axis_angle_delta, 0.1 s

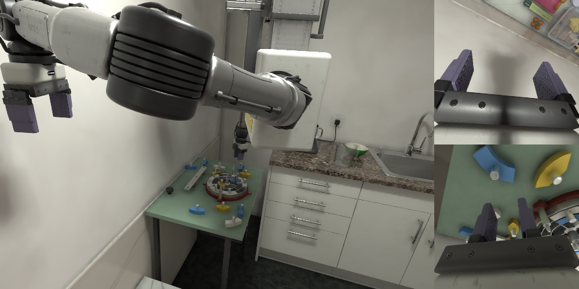R 52 -654 924, 4 2 -100, -50 87 0, 34. L 525 358 1427, 0 0 -100, 0 100 0, 94. Base. Camera 183 814 1572, 1 -93 -36, -100 -3 6

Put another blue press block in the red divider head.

right position: -1.8 -2.2 -0.7; rotation: -0.59 0.78 -0.22 2.3
left position: 0.0 0.0 0.0
base: 0.0 0.0 0.0
